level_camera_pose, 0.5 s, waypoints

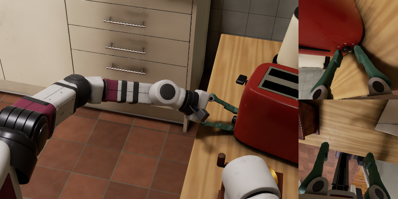R 145 727 418, 0 100 0, -25 0 -97, 100. L 236 898 961, 91 42 -3, -34 69 -63, 33. Camera 934, 1 65 76, 100 -1 0
R536682355500600500475500403100 L559725490591542497466569437033

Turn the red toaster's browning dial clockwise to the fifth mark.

L559724490576558470453516413033
